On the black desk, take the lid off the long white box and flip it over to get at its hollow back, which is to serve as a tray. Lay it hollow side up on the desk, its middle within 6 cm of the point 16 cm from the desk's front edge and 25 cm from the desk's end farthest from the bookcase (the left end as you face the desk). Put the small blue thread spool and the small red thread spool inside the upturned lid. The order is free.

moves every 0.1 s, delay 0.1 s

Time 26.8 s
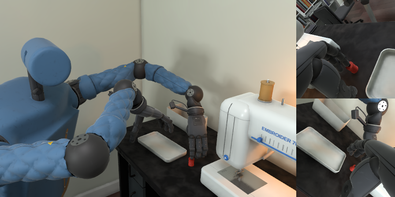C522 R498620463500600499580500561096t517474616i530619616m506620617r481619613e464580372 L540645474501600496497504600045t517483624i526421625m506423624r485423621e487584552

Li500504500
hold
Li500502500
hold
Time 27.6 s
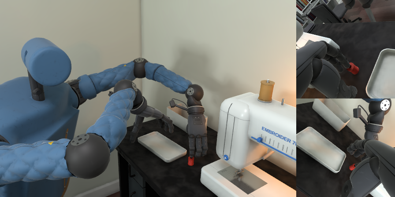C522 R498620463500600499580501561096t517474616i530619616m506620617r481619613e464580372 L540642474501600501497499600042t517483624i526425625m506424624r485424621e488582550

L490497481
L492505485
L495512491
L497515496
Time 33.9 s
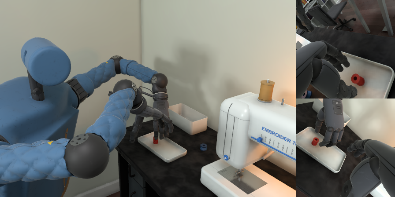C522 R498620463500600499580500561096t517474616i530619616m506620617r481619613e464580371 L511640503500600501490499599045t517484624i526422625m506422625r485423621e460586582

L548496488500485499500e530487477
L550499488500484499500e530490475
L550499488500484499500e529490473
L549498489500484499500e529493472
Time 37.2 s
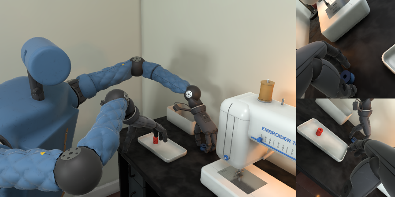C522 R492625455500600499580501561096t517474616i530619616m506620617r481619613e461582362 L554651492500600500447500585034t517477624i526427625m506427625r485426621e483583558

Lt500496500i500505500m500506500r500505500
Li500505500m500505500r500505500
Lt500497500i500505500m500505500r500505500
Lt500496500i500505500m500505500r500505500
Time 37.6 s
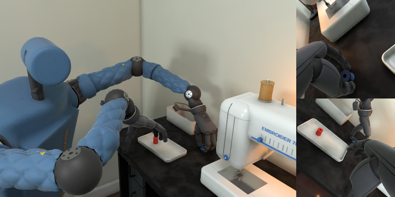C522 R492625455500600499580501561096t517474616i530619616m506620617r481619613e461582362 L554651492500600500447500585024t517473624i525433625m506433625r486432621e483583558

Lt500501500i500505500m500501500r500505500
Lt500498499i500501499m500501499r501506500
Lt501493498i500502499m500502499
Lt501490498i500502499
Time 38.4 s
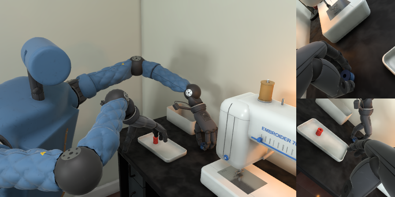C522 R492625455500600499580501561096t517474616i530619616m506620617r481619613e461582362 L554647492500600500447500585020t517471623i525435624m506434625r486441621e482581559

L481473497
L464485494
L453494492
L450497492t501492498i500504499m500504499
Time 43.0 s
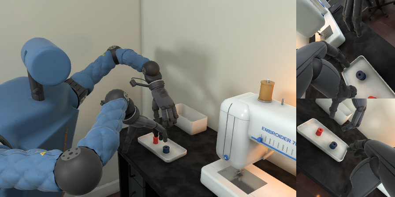C522 R492625455500600499580501561096t517474616i530619616m506620617r481619613e461583362 L511625496500600500447500585042t516482624i526424625m506423625r485424621e456575581

hold
hold
hold
hold
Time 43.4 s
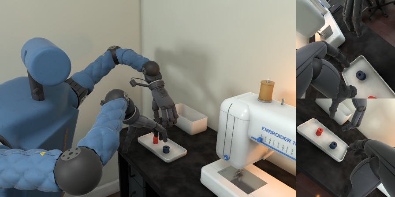C522 R492625455500600499580501561096t517474616i530619616m506620617r481619613e461583362 L511625496500600500447500585042t516482624i526424625m506423625r485424621e456575581

done
